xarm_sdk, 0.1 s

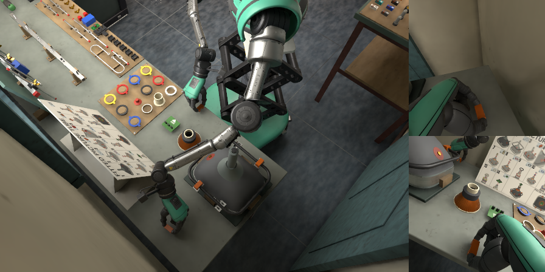R 261 237 20, -17 20 -97, 74 67 0, 13, tips 15 27 124, 15 67 125, 7 43 70, -10 40 62, -20 39 56. L 407 725 23, 32 36 -88, 75 -66 -1, 14, tips 15 -26 124, 16 -66 125, 6 -43 70, -10 -40 62, -21 -39 56. Base. Camera 296 936 1152, -3 -44 -90, -100 9 0
right.set_servo_cartesian([260.6, 236.9, 20.3, 179.7, -15.1, 132.5])
right.set_gripper_position(119)
right.move_thumb(15.0, 26.7, 123.9)
right.move_index(15.3, 66.7, 125.1)
right.move_middle(6.6, 43.4, 70.0)
right.move_ring(-9.6, 39.9, 62.2)
right.move_little(-20.5, 39.1, 55.9)
left.set_servo_cartesian([406.7, 725.1, 23.4, -179.7, -28.7, 48.2])
left.set_gripper_position(123)
left.move_thumb(14.8, -25.6, 124.4)
left.move_index(15.5, -65.5, 125.2)
left.move_middle(6.5, -43.4, 70.4)
left.move_ring(-9.6, -40.3, 62.3)
left.move_little(-20.7, -39.1, 56.5)
base.move(0.0, 0.0, 0.0)

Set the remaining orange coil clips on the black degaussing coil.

right.set_servo_cartesian([260.8, 237.0, 22.9, 179.7, -15.1, 132.5])
right.set_gripper_position(0)
right.move_thumb(16.1, 38.3, 121.2)
right.move_index(16.7, 55.8, 122.3)
right.move_middle(6.6, 43.4, 67.1)
right.move_ring(-9.6, 39.9, 59.2)
right.move_little(-20.2, 39.1, 54.7)
left.set_servo_cartesian([407.4, 712.4, 40.7, -179.7, -28.7, 48.2])
left.set_gripper_position(0)
left.move_thumb(15.8, -38.0, 121.4)
left.move_index(17.0, -54.5, 122.5)
left.move_middle(6.6, -43.4, 68.2)
left.move_ring(-9.7, -40.4, 59.6)
left.move_little(-20.3, -39.1, 54.2)
base.move(-0.1, 0.0, 0.0)
